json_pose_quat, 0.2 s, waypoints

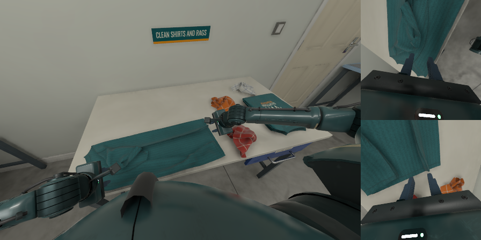R 472 -293 891, 50 4 -87, 86 6 50, 34. L 333 211 909, 50 2 -87, -86 -6 -50, 34. Base. Head -14 46. Camera 107 -20 1376, 68 -17 -72, -25 -97 0
{"right": {"position": [0.472, -0.293, 0.891], "rotation": [0.176, 0.660, 0.705, 0.191], "gripper": 0.034}, "left": {"position": [0.333, 0.211, 0.909], "rotation": [0.185, -0.705, 0.660, -0.181], "gripper": 0.034}, "base": [0.000, 0.000, 0.000], "head": [-0.249, 0.800]}

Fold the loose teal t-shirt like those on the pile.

{"left": {"position": [0.333, 0.211, 0.908], "rotation": [0.185, -0.705, 0.661, -0.179]}, "base": [0.010, 0.008, 0.032]}
